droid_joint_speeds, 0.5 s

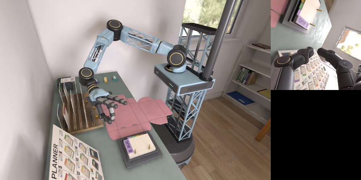R joints 38 72 70 104 -6 44 -109, 639 312 177, -28 82 -50, -40 37 84, 7, tips 0 -16 176, 30 124 157, 0 14 178, -30 124 158. Torso joints 504. Base. Camera 728 865 717, -31 -78 -55, -94 35 3

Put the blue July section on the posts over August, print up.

[-0.12, -0.16, -0.05, -0.41, -0.31, 0.56, -0.26, 0.96, 0.000, 0.000, 0.000, 0.000, 0.000, 0.000, 0.000, 0.000, 0.000, 0.000, 0.002, -0.003, 0.000, 0.000, 0.000, 0.000]
